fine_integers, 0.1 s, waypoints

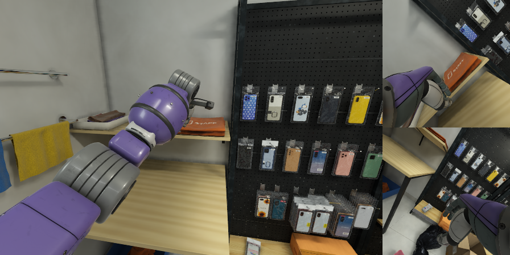R 343 -330 882, 26 0 -97, 97 0 26, 44, tips 15 17 124, 24 76 125, 7 76 125, -10 40 66. L 776 145 1251, 37 26 -89, -93 4 -38, 4, tips 15 -37 124, 21 -57 126, 4 -56 125, -12 -57 122. Base. Head 10 15. Camera 164 15 1398, 95 17 -26, 17 -99 0
34280,-33006,88223,20850,20797,2729,4427,1516,1693,12447,2372,7617,12543,651,7624,12526,-999,4045,6559,77599,14497,125120,-19063,18743,-1135,426,1534,-3701,12448,2063,-5658,12551,442,-5595,12538,-1220,-5661,12159,0,0,0,1732,2634

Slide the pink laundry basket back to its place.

34376,-32883,88213,20696,20852,2846,4476,1529,1608,12433,2444,7672,12531,626,7588,12521,-1003,4143,6478,77646,14612,125118,-19098,18795,-1099,371,1525,-3777,12467,2062,-5620,12479,441,-5597,12442,-1222,-5655,12161,-838,-1017,0,1682,2749
